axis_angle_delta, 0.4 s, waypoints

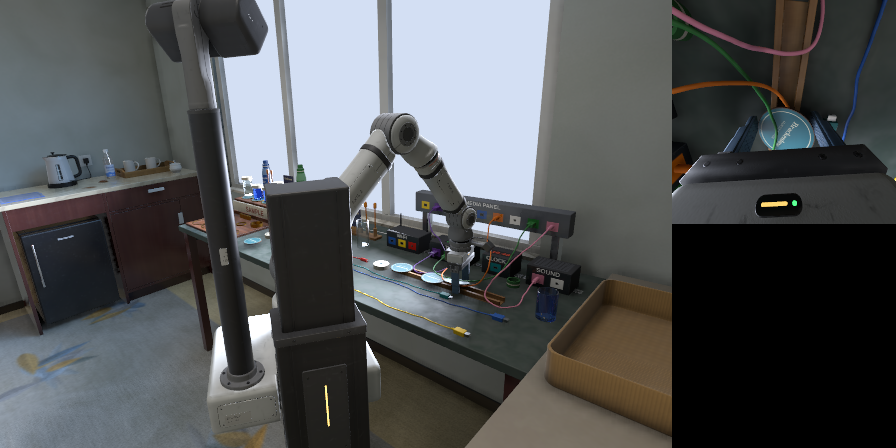R 259 -521 23, 1 -4 -100, -66 75 -3, 75. Base. Camera -815 88 615, 93 -19 -30, -22 -97 -6

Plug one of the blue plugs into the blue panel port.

position: -0.4 -0.2 -0.1; rotation: -0.04 -0.04 1.00 15.4; gripper: 7.3
base: 0.0 0.0 0.0
